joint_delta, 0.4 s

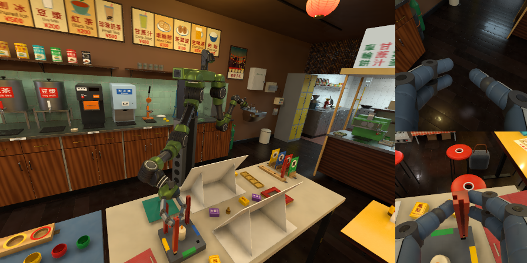R joints 77 41 50 65 -87 21, 422 -878 199, 70 -50 -50, -56 -83 5, 12, tips 0 -14 145, 12 15 146, -12 15 147. L joints 72 13 142 30 -93 100, 263 682 411, 9 82 -56, 99 -10 0, 20, tips 0 19 145, 12 -18 147, -12 -18 146. Torso joints 659. Base. Camera 706 -1282 722, -45 84 -31, 87 50 7

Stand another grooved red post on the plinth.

R501497506499493501488t500515494i500486494m500484493 Lt500500500i500500500m500500501 B500500500
